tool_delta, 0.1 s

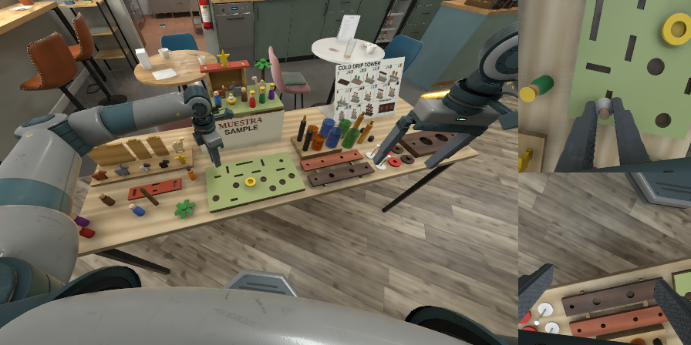R 396 358 309, 0 100 0, -99 0 11, 128. L -173 527 453, 0 100 0, 58 1 -81, 20. Base. Camera 638, 0 80 60, 100 0 0

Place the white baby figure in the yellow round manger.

R500500500500500500500 L542562501499500500480 B500500500
